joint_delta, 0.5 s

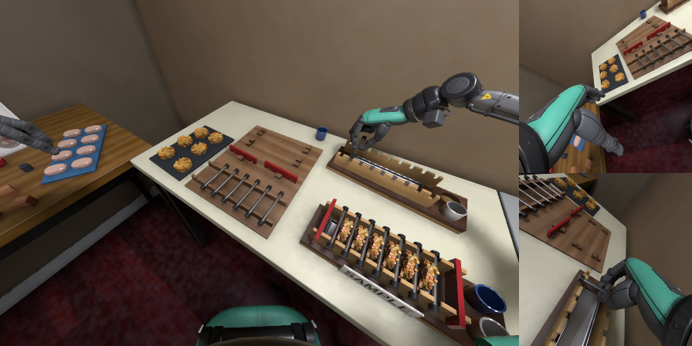R joints 104 73 -99 91 -64 52 141, 551 -321 93, 5 5 -100, 67 74 7, 4, tips 15 36 124, 24 55 126, 7 56 125, -10 42 59, -21 41 53. L joints 70 123 -49 126 124 -60 -20, 346 394 220, 0 -1 -100, -90 43 0, 96, tips 15 12 123, 21 -106 124, 4 -106 125, -13 -107 122, -28 -104 102. Torso joints 234. Base. Camera 143 -3 424, 67 -2 -74, -3 -100 0

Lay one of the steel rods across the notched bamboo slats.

R472497493492504470498496t501506498i499496499m500497499r500499500l500500500 B500500500
